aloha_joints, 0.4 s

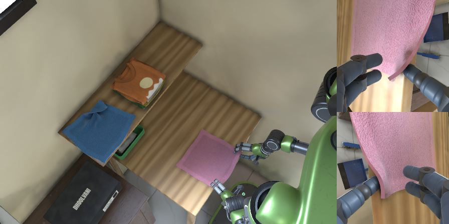R joints -6 -42 112 15 -61 -14, 284 -138 831, 72 33 -61, 64 0 77, 28, tips 0 -23 145, 12 21 147, -12 23 146. L joints -43 -38 111 6 -58 28, 282 68 833, 72 -32 -61, -64 0 -76, 26, tips 0 22 145, 12 -21 147, -12 -21 147. Torso joints 735. Base. Camera 183 499 2493, 28 -34 -90, -81 -58 -4
[-0.755, -0.656, 1.937, 0.097, -1.008, 0.482, 0.21, 0.000, 0.022, 0.145, 0.012, -0.021, 0.147, -0.012, -0.021, 0.147, -0.110, -0.727, 1.955, 0.268, -1.069, -0.241, 0.22, 0.000, -0.023, 0.145, 0.012, 0.021, 0.147, -0.012, 0.023, 0.146, 0.735, 0.000, 0.000, 0.000]

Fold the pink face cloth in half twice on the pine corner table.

[-0.780, -0.657, 1.921, 0.091, -0.989, 0.509, 0.09, 0.000, 0.014, 0.145, 0.012, -0.014, 0.147, -0.012, -0.014, 0.147, -0.119, -0.731, 1.940, 0.269, -1.047, -0.238, 0.12, 0.000, -0.017, 0.145, 0.012, 0.013, 0.147, -0.012, 0.016, 0.146, 0.735, 0.000, 0.000, 0.000]
